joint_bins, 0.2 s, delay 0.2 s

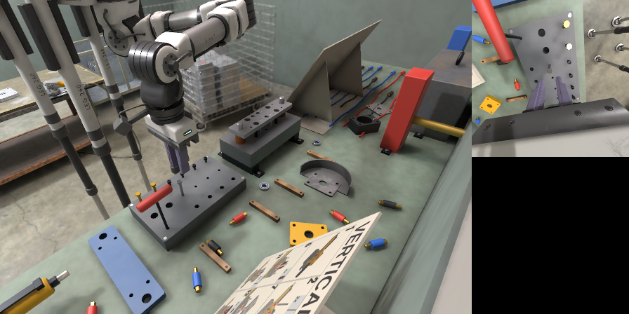R joints -19 100 89 108 81 88 15, 627 -276 977, 0 1 -100, -97 25 0, 23. Torso joints 669. Base. Camera 966 -596 1343, -41 67 -62, 87 48 -5

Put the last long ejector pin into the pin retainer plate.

129 128 129 128 128 128 128 53 128 128 128 128
